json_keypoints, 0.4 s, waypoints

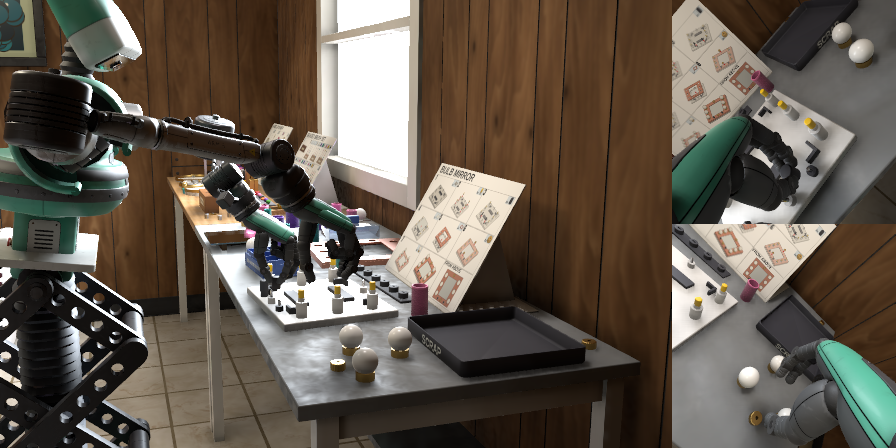R 443 -362 916, 0 0 -100, 99 17 0, 43, tips 15 18 124, 24 76 126, 6 76 125, -10 40 66, -21 39 60. L 411 -102 845, -1 1 -100, -96 28 1, 8, tips 15 -33 124, 24 -55 125, 6 -58 125, -10 -42 56, -22 -42 51. Base. Camera 125 -1491 1222, 28 94 -19, 96 -28 -1
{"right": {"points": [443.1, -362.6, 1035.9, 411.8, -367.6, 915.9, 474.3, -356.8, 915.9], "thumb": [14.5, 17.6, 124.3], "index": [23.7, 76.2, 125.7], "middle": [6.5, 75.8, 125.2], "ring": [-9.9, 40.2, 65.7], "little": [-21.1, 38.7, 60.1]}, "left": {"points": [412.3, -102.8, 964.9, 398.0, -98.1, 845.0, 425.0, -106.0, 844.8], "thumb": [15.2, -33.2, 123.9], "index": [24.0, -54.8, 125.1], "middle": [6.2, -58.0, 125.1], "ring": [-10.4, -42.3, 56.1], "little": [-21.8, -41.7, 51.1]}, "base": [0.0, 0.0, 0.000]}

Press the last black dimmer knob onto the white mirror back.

{"right": {"points": [442.7, -362.1, 1035.9, 411.5, -367.1, 915.9, 473.7, -356.3, 915.9], "thumb": [14.6, 17.4, 124.6], "index": [23.6, 76.2, 125.7], "middle": [6.5, 76.2, 125.6], "ring": [-9.9, 40.1, 65.1], "little": [-20.8, 38.6, 60.0]}, "left": {"points": [411.9, -114.0, 954.5, 402.5, -111.3, 834.5, 421.6, -117.4, 834.5], "thumb": [17.1, -52.9, 117.1], "index": [22.0, -46.7, 122.1], "middle": [5.7, -48.0, 120.1], "ring": [-10.4, -43.2, 56.1], "little": [-21.4, -41.7, 51.0]}, "base": [0.0, 0.1, 0.000]}
